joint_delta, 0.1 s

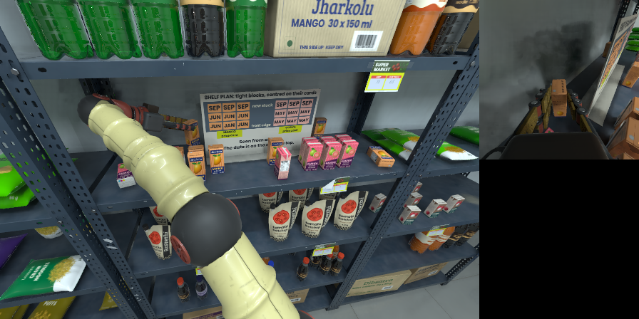R joints -38 35 5 41 -64 90 82, 760 258 118, 60 -67 -43, -75 -67 -1, 32. Torso joints 34. Base. Head -10 32. Camera 66 181 397, 83 -15 -53, -17 -98 0

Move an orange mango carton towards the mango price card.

R493460518539489484523468 B500500500 E500501
